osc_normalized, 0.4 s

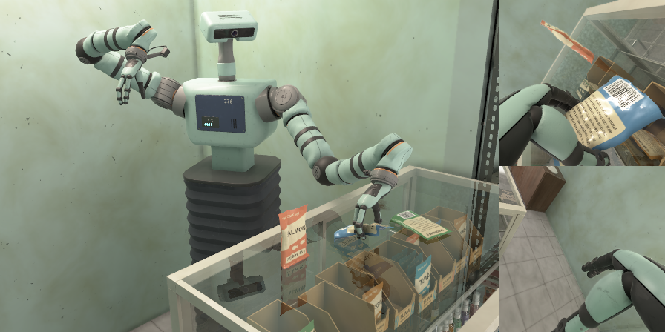R 372 -136 322, 0 0 -100, 100 0 0, 81, tips 13 -10 103, 18 89 104, 3 90 105. L 479 566 37, 9 11 -99, -88 47 -3, 57, tips 12 -3 104, 17 -71 105, 4 -73 105. Camera 1504 662 530, -89 -34 -31, -35 94 -3

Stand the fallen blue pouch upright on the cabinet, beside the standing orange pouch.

[-0.003, 0.001, 0.002, 0.000, 0.000, 0.000, -1.00, 0.000, 0.000, 0.000, 0.000, 0.000, 0.000, 0.000, 0.000, 0.000, -0.006, -0.010, 0.010, 0.030, -0.014, 0.000, -0.30, 0.000, 0.000, 0.000, 0.000, 0.000, 0.000, 0.000, 0.000, 0.000]
